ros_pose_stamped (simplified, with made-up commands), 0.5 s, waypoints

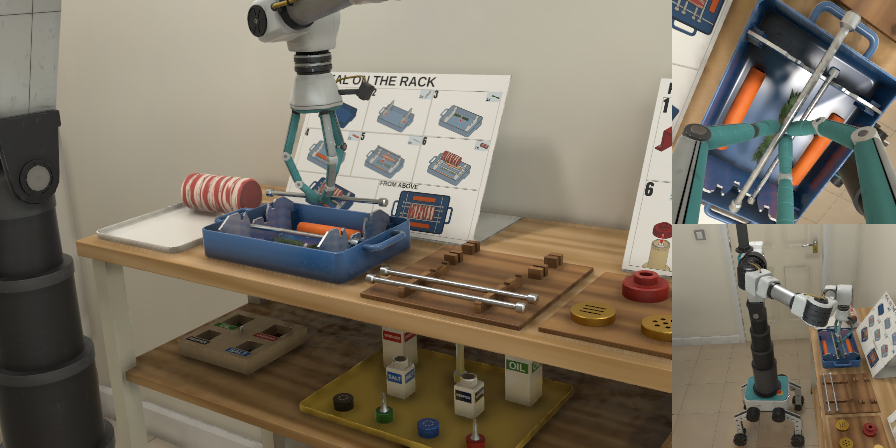R 465 -127 900, 0 0 -100, -100 -7 0, 7, tips 0 -11 198, 7 6 197, -7 6 198. Base. Camera -532 -1060 1251, 71 65 -28, 66 -75 -6
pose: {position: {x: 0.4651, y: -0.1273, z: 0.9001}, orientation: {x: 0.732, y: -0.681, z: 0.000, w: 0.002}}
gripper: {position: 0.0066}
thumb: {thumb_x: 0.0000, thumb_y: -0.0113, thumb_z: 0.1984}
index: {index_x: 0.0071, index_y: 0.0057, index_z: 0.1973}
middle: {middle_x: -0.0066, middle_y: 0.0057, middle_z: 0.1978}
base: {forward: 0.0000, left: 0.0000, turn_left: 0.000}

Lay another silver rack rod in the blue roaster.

pose: {position: {x: 0.4670, y: -0.0924, z: 0.8865}, orientation: {x: 0.732, y: -0.681, z: -0.001, w: 0.000}}
gripper: {position: 0.0000}
thumb: {thumb_x: 0.0000, thumb_y: -0.0053, thumb_z: 0.1974}
index: {index_x: 0.0051, index_y: 0.0017, index_z: 0.1963}
middle: {middle_x: -0.0046, middle_y: 0.0017, middle_z: 0.1968}
